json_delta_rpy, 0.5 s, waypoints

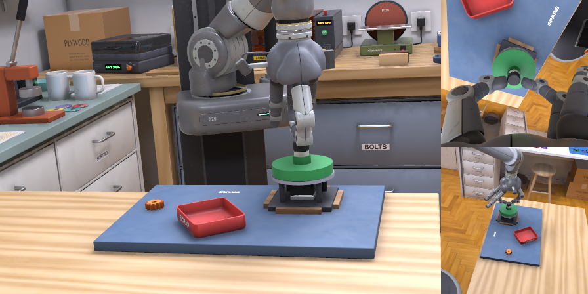R 612 94 130, 0 0 -100, -100 4 0, 25, tips 0 -25 158, 30 122 159, 0 23 161, -30 125 157. Camera 1838 -117 445, -97 6 -25, 8 99 -8

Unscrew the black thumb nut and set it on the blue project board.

{"arm": {"position": {"x": -0.1, "y": 1.4, "z": -0.2}, "rotation": {"roll": 0.2, "pitch": 0.3, "yaw": -46.0}, "thumb": {"thumb_x": 0.0, "thumb_y": 0.2, "thumb_z": 0.1}, "index": {"index_x": 0.0, "index_y": 3.9, "index_z": -3.9}, "middle": {"middle_x": 0.0, "middle_y": -0.5, "middle_z": 0.0}, "ring": {"ring_x": 0.0, "ring_y": -0.1, "ring_z": 0.1}}}
